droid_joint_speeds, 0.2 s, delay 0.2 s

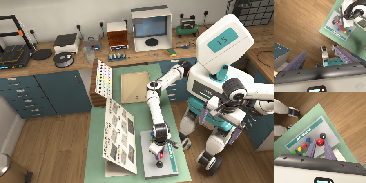R joints 96 2 -86 54 -87 98 -43, 555 -10 946, -1 0 -100, 100 9 -1, 33. L joints 157 23 -128 77 -33 104 -140, 404 176 1224, 0 0 -100, 0 -100 0, 128. Torso joints 306. Base. Camera 924 288 1951, -45 -53 -72, -71 70 -7

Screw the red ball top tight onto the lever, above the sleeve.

[0.00, -0.04, -0.01, -0.06, 0.00, 0.00, -0.02, 1.00, 0.00, 0.01, 0.00, 0.00, 0.00, 0.00, -0.01, 0.00, 0.000, 0.000, 0.000, 0.00]
